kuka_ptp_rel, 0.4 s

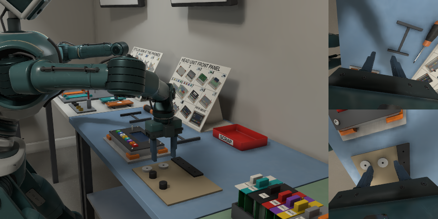R joints 96 38 -113 101 -89 70 -40, 458 -166 49, 0 0 -100, 98 21 0, 58. L joints 69 73 -66 113 85 -96 -37, 403 351 130, 0 1 -100, 97 25 0, 43. Torso joints 385. Base. Camera 180 -1195 507, 25 93 -27, 96 -26 0

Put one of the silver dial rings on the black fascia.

R: PTP_REL {A1 -0.35, A2 -0.35, A3 -0.10, A4 -0.50, A5 0.03, A6 0.04, A7 -0.30}
